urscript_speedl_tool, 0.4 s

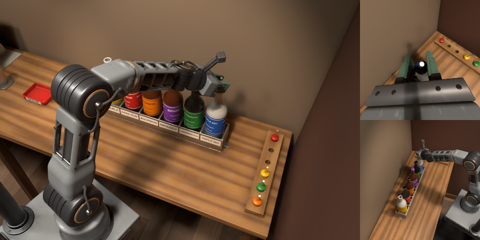R 140 725 787, 76 53 39, 46 0 -89, 27. Camera 1844, 0 76 66, 100 -1 0

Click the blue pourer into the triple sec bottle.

speedl(in_tool([-0.004, 0.000, 0.002, 0.01, 0.00, 0.01]), a=5)
rq_move(133)
